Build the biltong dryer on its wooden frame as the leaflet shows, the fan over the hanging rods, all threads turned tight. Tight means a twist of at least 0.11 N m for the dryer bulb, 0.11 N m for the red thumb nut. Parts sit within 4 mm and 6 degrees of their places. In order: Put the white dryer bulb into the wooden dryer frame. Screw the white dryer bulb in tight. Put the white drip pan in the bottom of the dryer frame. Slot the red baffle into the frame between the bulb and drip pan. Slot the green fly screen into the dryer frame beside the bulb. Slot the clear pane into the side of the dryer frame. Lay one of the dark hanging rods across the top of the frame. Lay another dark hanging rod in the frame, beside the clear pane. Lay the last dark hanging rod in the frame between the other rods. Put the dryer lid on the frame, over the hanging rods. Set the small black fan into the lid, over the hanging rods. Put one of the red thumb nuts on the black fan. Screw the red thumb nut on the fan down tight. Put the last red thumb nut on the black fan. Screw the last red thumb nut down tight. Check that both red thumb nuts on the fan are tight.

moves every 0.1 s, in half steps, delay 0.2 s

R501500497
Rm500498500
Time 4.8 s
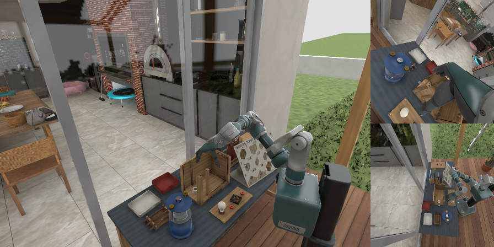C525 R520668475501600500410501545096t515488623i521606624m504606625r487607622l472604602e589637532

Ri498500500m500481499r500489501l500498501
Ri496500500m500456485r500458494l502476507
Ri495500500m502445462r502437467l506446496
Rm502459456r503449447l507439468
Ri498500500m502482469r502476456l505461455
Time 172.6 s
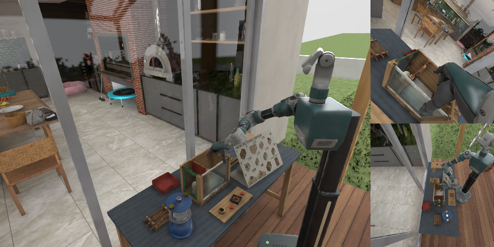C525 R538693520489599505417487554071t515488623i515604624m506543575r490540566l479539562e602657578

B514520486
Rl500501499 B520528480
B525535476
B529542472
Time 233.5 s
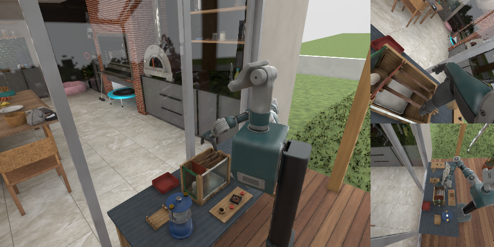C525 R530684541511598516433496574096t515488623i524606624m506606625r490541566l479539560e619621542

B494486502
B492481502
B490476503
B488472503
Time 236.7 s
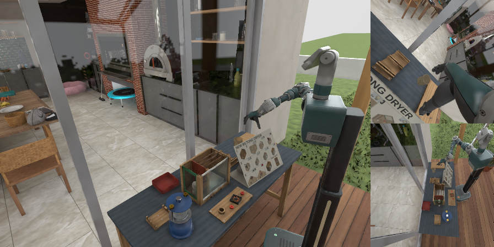C525 R619684611510598517426496567096t515488623i524606624m506606625r490541566l479539560e707621621

hold
R502498499500510500500t500505501i500490501m500494500
R504498504498520501500t500510501i500485501m500489500
R507502510496528502500t500512501i500486501m500488500
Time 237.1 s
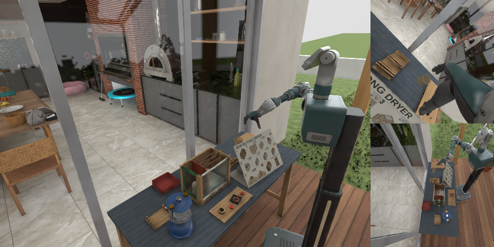C525 R619684611510598516429496570095t515491624i524599625m506603625r490541566l479539560e707621621

R509508518497534504500t500513500i500488500m500488500
R514518527497538504500t500512500i500488500m500488500
R519526537497538504500t500512500i500489500m500488500
R525538550496538502500t500512500i500495500m500488500
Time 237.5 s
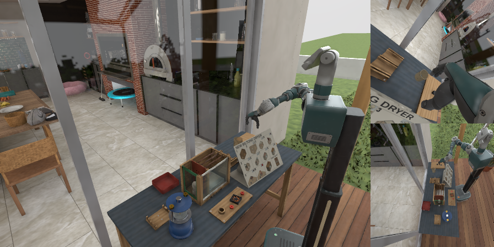C525 R621686616511599511448496585063t515507624i524582625m506587625r490541566l479539560e704623621

R532548562498540501500t500504500i500496500m500495500
R534558572499540503500t500503500i500497500m500495500
R536562576498540505500t500503500
R536562576498538505500l500500499
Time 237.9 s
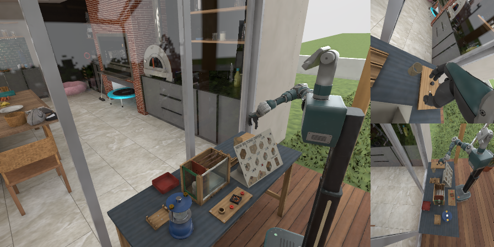C525 R626695627512599507470497595049t515514624i523577625m506579625r490541566l479539560e706624621

R535562574500538504500t500501500l500501500
R533562571500538504500t500502500i500499500m500499500
R533562569500540504500t500501500i501500500
R533562569500540504500i500501500
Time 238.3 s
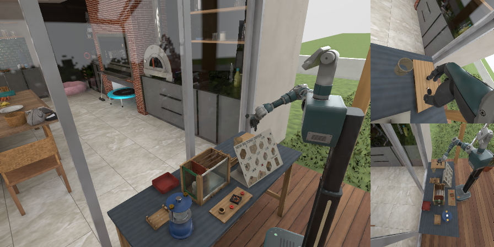C525 R634709643510599503497498600045t515517624i523576625m506577625r490541566l479539560e706626621

R530562568500538504500i500501500l500499500
R532560567500538504500e474522502
R531560565502540504500
R530558563502540504500
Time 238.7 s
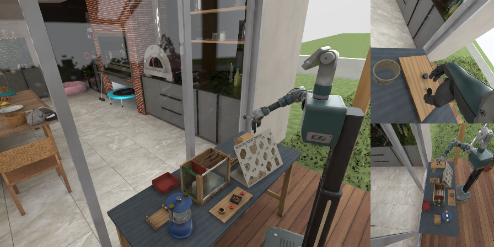C525 R641723659508600499528499596044t515518624i524577625m506576625r490541566l478539560e701631621

R528558560502540504500
R527554558503538505500
R527554554503538505500
R524548548503536505500
